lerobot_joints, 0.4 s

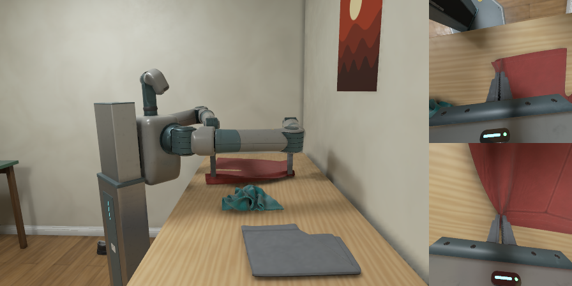R joints 87 44 -83 84 -93 94 -93, 684 -327 837, 0 0 -100, 74 68 0, 7. L joints 97 -1 -91 124 96 -85 77, 335 -99 856, 0 0 -100, 74 68 0, 2. Torso joints 572. Base. Camera -548 -1151 1276, 64 75 -18, 75 -65 -4
{"right_j1.pos": 87.1, "right_j2.pos": 44.0, "right_j3.pos": -83.3, "right_j4.pos": 83.9, "right_j5.pos": -92.8, "right_j6.pos": 94.4, "right_j7.pos": -92.9, "right_grip.pos": 5, "left_j1.pos": 97.4, "left_j2.pos": -1.1, "left_j3.pos": -90.9, "left_j4.pos": 123.5, "left_j5.pos": 95.6, "left_j6.pos": -84.9, "left_j7.pos": 76.8, "left_grip.pos": 2, "t1.pos": 572.2, "forward.pos": 0.0, "left.pos": 0.0, "turn_left.pos": 0.0}

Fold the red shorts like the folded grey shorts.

{"right_j1.pos": 89.2, "right_j2.pos": 41.1, "right_j3.pos": -82.8, "right_j4.pos": 80.1, "right_j5.pos": -92.0, "right_j6.pos": 96.4, "right_j7.pos": -93.6, "right_grip.pos": 6, "left_j1.pos": 100.8, "left_j2.pos": 4.5, "left_j3.pos": -86.7, "left_j4.pos": 122.5, "left_j5.pos": 101.4, "left_j6.pos": -87.6, "left_j7.pos": 70.6, "left_grip.pos": 0, "t1.pos": 572.3, "forward.pos": 0.1, "left.pos": 0.0, "turn_left.pos": 0.0}
